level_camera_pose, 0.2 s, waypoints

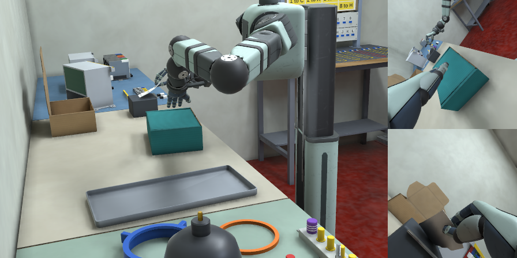R -180 411 2043, -81 53 -25, -50 -85 -15, 0, tips 13 35 103, 15 43 105, 4 42 105, -10 39 101. L -61 398 1434, 0 100 1, 19 1 -98, 25, tips 47 -87 62, 22 -120 81, 4 -129 86, -15 -122 82. Base. Camera 537, -2 29 96, 100 5 0
R455603761419553475450415485000t500500500i500500500m500500500r500500500 L485600608500600501519501402025t500500500i500500500m500500500r500500500 B500500500

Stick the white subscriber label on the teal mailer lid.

R455592760419552475450415485000t502518492i501487494m500495497 Lt499500500m500501500
